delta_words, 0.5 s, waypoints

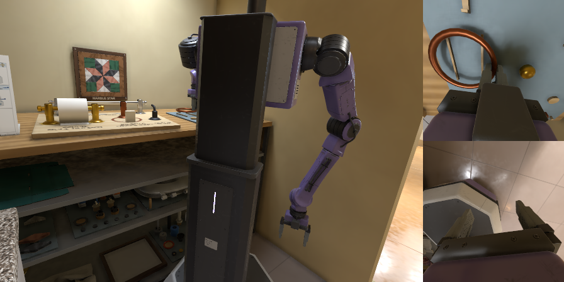R 413 662 841, 0 100 0, 90 0 -43, 94. L -92 186 1417, 0 100 1, 83 -1 55, 13. Base. Camera 1082, 2 27 96, 100 -7 0

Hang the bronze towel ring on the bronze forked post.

R right 0 L left 3 up 26 near 4 ccw 2 close 13 B500500500
